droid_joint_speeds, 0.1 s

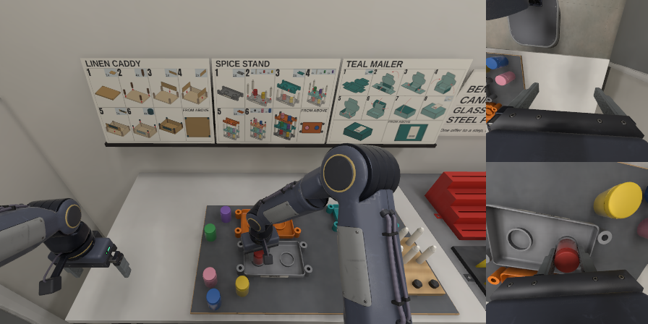R joints -19 54 0 105 -37 33 37, 427 -51 46, 0 0 -100, -26 97 0, 41. L joints -9 -1 -30 124 -25 52 -7, 298 349 217, 0 0 -100, 0 100 0, 110. Torso joints 585. Base. Head 0 41. Camera 57 1 787, 75 0 -66, 0 -100 0

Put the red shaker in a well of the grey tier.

[0.00, 0.00, 0.00, 0.00, 0.00, 0.00, 0.00, 0.50, 0.00, 0.00, 0.01, 0.00, 0.00, 0.01, 0.01, 0.00, 0.000, 0.000, 0.000, 0.00, 0.00, 0.00]
